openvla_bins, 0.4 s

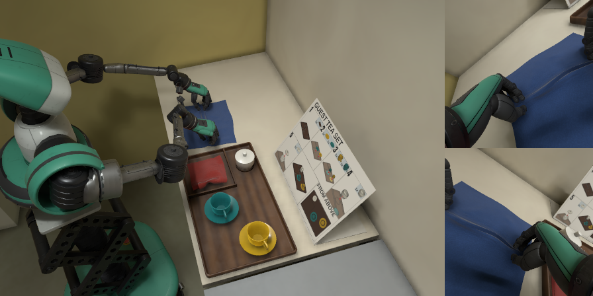R -61 -45 1551, 5 57 82, 99 -16 5, 12, tips 15 30 124, 21 55 126, 4 58 125, -12 53 122, -28 59 109. L -93 -186 1679, 7 73 68, -98 16 -6, 11, tips 15 -31 124, 21 -56 126, 4 -58 125, -13 -55 122, -28 -57 109. Base. Camera 1142, -5 -66 -75

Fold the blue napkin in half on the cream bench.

128 128 128 128 128 128 0 128 133 128 128 124 127 128 123 128 128 125 128 129 122 128 128 128 128 128 129 130 0 128 124 128 128 133 127 128 133 128 128 133 128 128 132 128 128 128 128
